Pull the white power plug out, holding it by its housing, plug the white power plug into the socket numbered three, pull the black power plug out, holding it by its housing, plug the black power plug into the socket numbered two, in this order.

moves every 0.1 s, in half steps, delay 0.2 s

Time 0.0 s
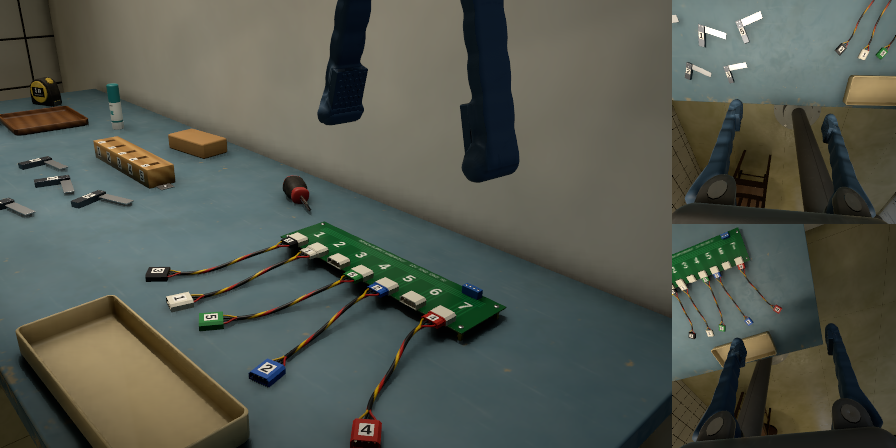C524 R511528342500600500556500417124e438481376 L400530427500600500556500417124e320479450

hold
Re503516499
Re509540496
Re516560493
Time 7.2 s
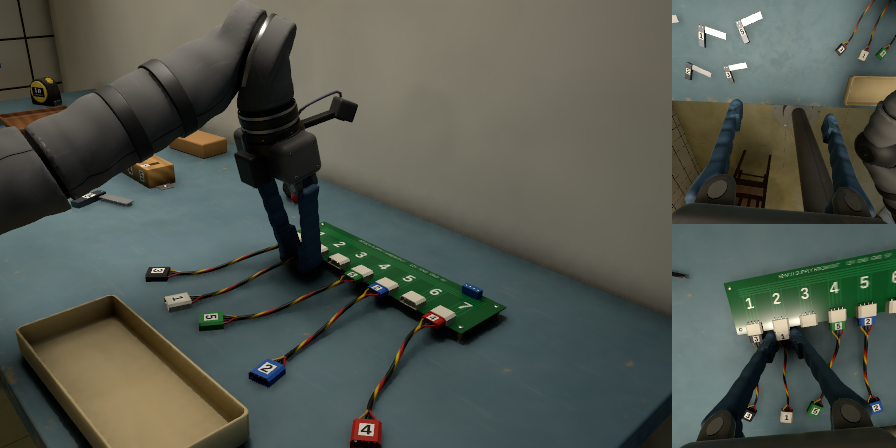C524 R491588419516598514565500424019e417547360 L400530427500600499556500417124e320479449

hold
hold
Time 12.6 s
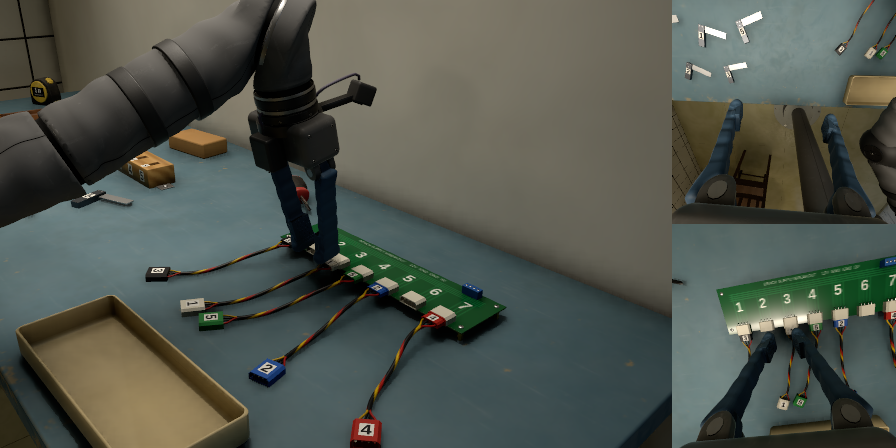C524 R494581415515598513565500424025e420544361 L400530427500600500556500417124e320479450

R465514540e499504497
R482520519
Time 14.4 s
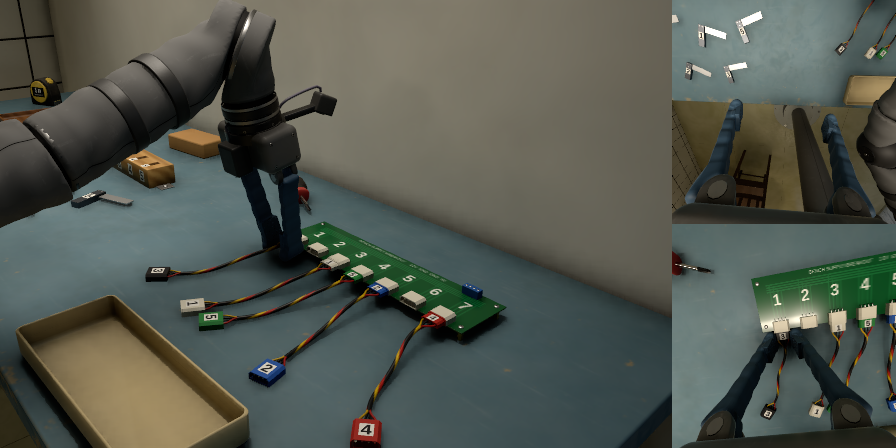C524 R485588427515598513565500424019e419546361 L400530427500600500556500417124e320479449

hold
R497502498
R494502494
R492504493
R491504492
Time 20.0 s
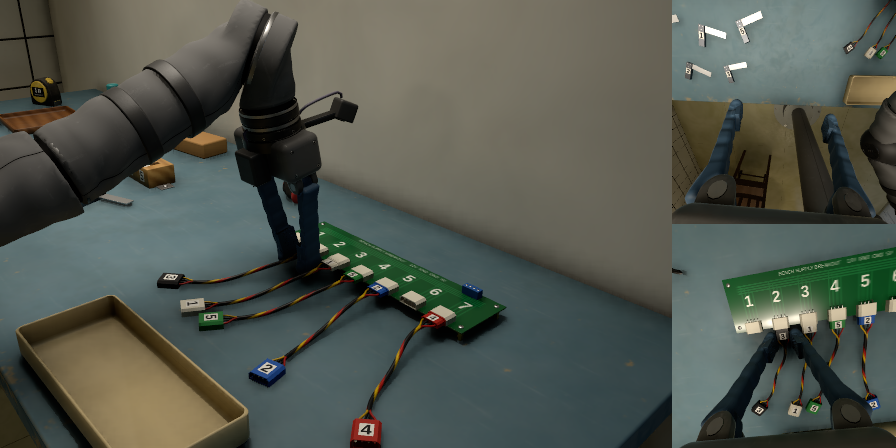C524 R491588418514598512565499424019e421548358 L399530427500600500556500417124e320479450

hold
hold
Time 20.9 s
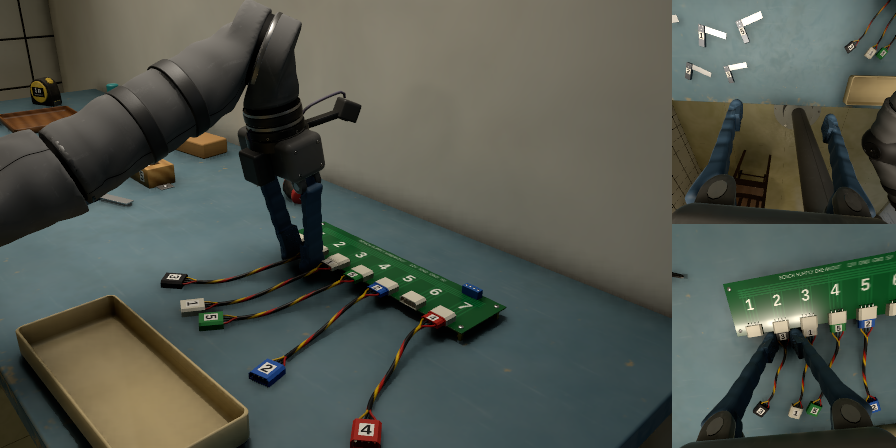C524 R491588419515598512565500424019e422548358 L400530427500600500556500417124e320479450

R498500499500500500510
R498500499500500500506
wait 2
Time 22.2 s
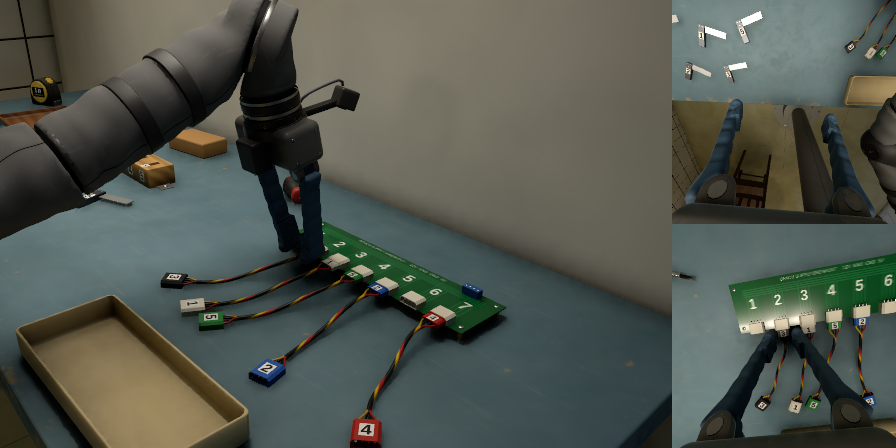C524 R491583419515598513565500424025e421547359 L400530427500600500556500417124e320479450

R484390488
R481396482
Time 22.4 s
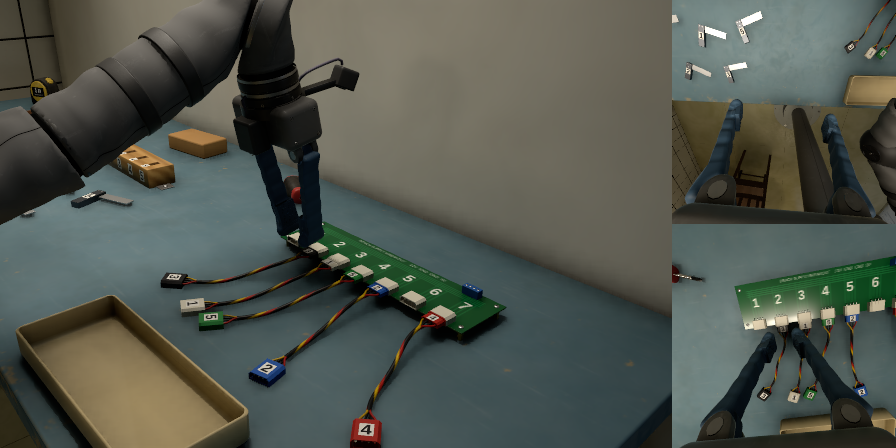C524 R491576418515598513565500424025e421545361 L400530427500600500556500417124e320479450

R481414484e480460534
R485436486e490472522
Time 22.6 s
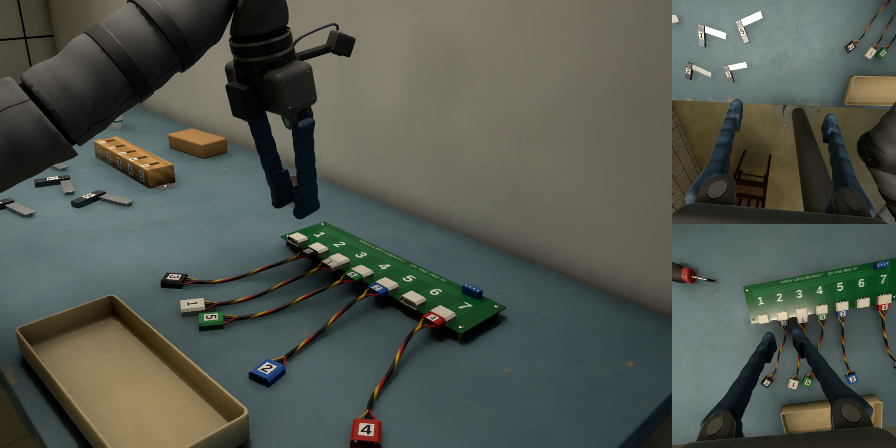C524 R489567417515598514565500424025e418541365 L400530427500600500556500417124e320479450

R491462492e498486511
hold
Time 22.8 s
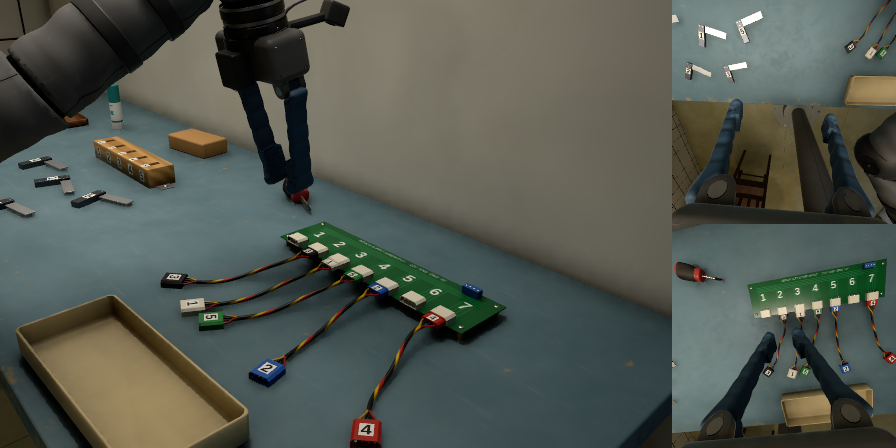C524 R488560416515598514565500424025e416537368 L400530427500600500556500417124e320479450

hold
hold
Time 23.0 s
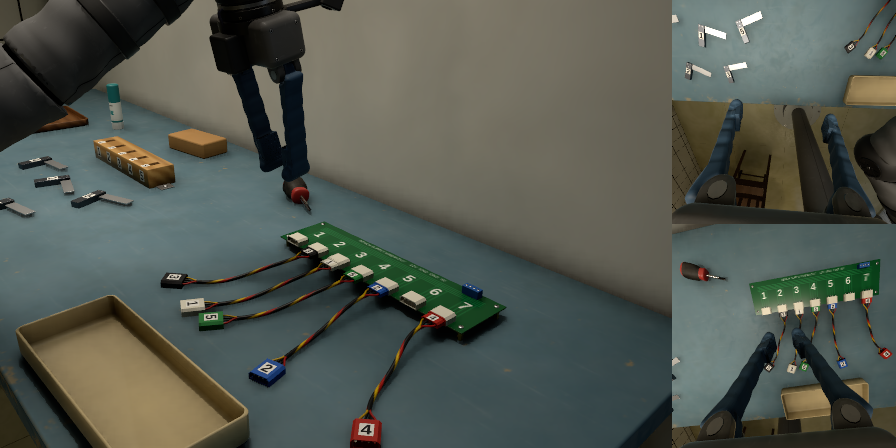C524 R487557415515598513565500424025e415536369 L400530427500600500556500417124e320479450

hold
hold
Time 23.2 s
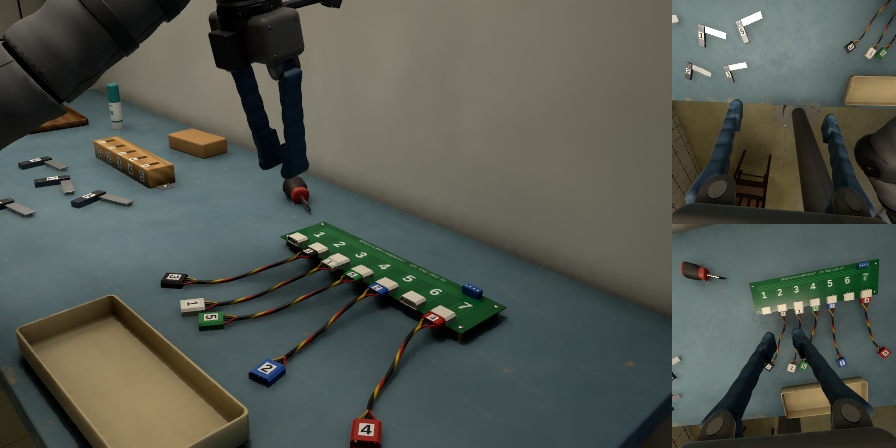C524 R487556415515598513565500424025e416535370 L400530427500600500556500417124e320479450

hold
hold
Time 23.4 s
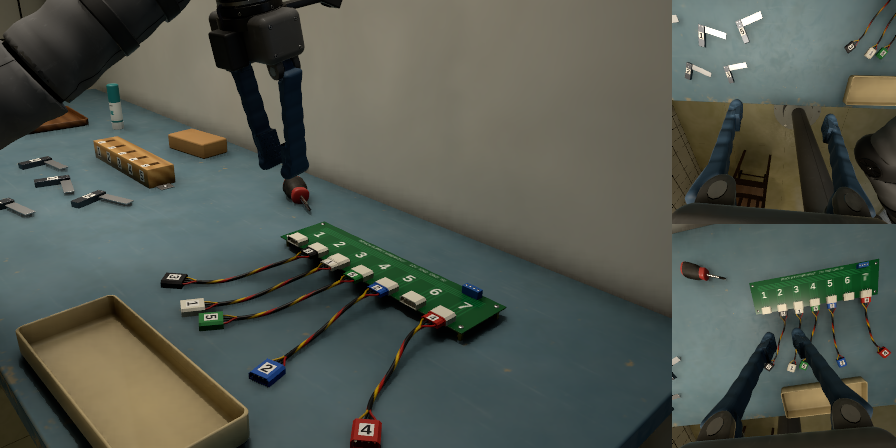C524 R487556415515598513565500424025e416535370 L400530427500600500556500417124e320479449

hold
hold
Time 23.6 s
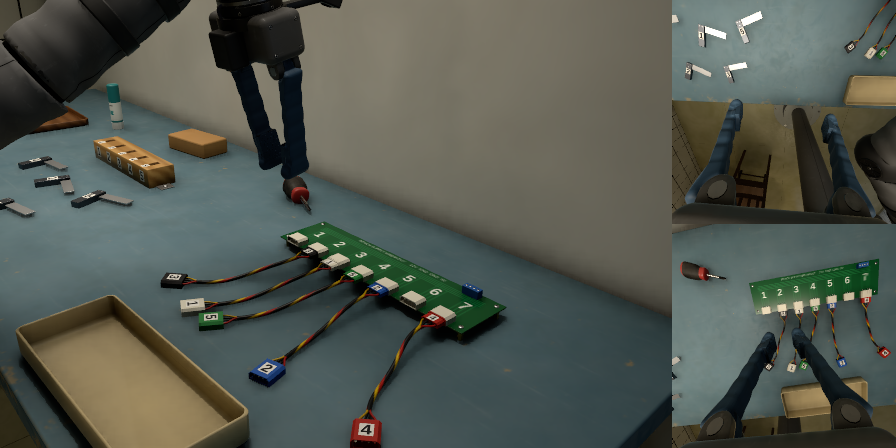C524 R487556415515598513565500424025e416535370 L400530427500600500556500417124e320479450

hold
hold
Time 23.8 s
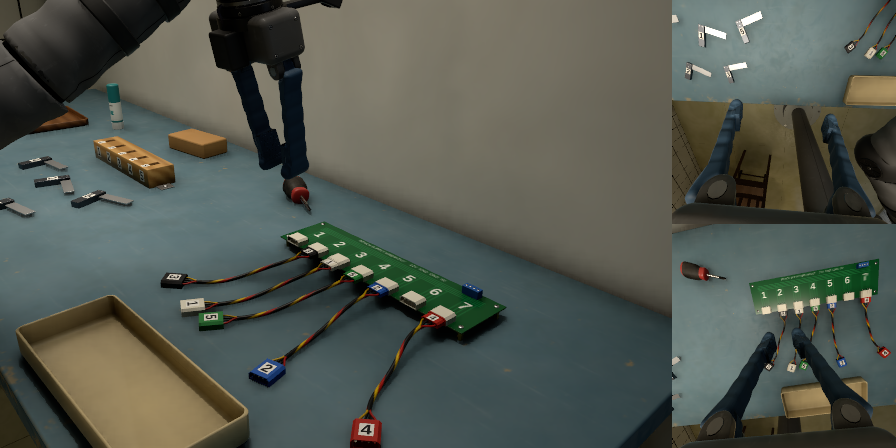C524 R487556415515598513565500424025e416535370 L400530427500600500556500417124e320479450

done
